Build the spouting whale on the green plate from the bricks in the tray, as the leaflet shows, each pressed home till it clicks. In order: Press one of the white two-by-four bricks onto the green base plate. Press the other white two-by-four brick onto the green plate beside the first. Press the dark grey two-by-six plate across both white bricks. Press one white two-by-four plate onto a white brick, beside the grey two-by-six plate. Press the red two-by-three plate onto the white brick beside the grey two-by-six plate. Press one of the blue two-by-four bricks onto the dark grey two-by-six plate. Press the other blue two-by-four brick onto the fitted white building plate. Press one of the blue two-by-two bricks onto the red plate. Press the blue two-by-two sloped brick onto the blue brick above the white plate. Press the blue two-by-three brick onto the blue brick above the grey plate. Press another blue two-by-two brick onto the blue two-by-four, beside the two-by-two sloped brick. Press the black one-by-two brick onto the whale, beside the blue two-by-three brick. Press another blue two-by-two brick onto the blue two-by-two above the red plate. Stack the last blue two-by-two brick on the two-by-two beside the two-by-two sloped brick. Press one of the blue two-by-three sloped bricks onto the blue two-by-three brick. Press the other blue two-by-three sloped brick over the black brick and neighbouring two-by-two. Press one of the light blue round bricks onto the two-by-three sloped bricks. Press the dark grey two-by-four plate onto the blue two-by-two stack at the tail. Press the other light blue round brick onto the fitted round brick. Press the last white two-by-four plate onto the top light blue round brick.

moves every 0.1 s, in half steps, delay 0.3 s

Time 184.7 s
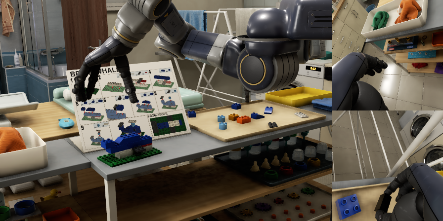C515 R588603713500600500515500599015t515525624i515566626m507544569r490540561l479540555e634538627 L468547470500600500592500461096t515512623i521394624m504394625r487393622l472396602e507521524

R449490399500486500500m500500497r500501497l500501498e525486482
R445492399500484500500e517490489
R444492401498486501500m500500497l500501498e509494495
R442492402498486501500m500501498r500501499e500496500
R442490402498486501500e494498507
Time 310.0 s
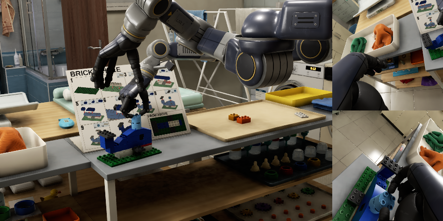C515 R473589575501600501421501438015t517525607i518567608m506545563r490542556l478541551e564543620 L472547502500600500582500442096t515512623i521394624m504394625r487393622l472396602e522521547

Rt503521490i504481490
R502506499
R504516499
R504526499
R504524499
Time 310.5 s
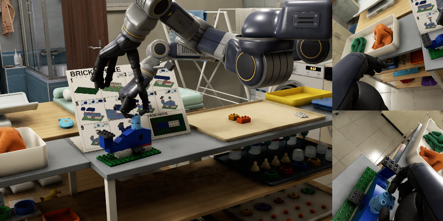C515 R473589575501600500421501439015t518526607i519567608m506545563r490543556l478542551e563544620 L472547502500600500582500442096t515512623i521394624m504394625r487393622l472396602e522521547

hold
R504512499t501520491i501480490
R504506499
R506504498
hold
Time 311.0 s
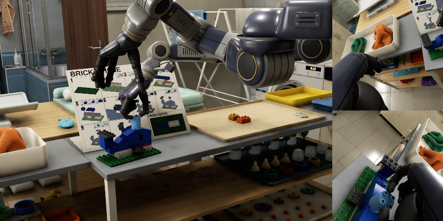C515 R472590576500600500421500439015t519525606i521567608m506545563r490543556l478542551e564545620 L472547502500600500582500442096t515512623i521394624m504394625r487393622l472396602e522521547

hold
hold
hold
R504504499t500516493i498484492
R504502499t500506498i499494498
